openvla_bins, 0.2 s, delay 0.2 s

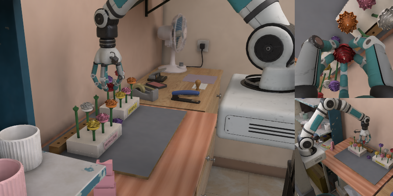R -148 -48 1135, -1 95 32, -84 -18 51, 43, tips 0 -30 146, 29 -10 146, 18 24 146, -17 24 146, -28 -9 146. Base. Camera 521, 1 -95 -32

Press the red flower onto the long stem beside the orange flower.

118 135 121 129 130 128 46 128 128 128 128 128 128 128 128 128 128 128 128 128 128 128 128 128 128
